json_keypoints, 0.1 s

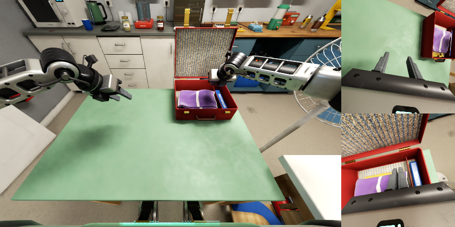R 653 -234 110, 62 0 -78, 0 -100 0, 4. L 472 193 161, 45 -31 -84, -15 -95 27, 48. Base. Head 0 49. Camera 118 0 463, 66 0 -75, 0 -100 0
{"right": {"points": [578.0, -233.6, 203.5, 652.5, -221.8, 109.5, 652.6, -245.4, 109.5]}, "left": {"points": [418.7, 229.4, 261.5, 467.4, 160.3, 169.9, 477.3, 225.0, 151.6]}, "base": [0.0, 0.0, 0.000], "head": [-0.001, 0.849]}

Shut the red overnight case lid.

{"right": {"points": [560.5, -226.6, 215.2, 643.7, -213.2, 128.7, 643.8, -240.0, 128.8]}, "left": {"points": [418.7, 229.4, 261.5, 467.5, 160.4, 169.8, 477.4, 225.1, 151.5]}, "base": [-0.2, 0.0, 0.000]}
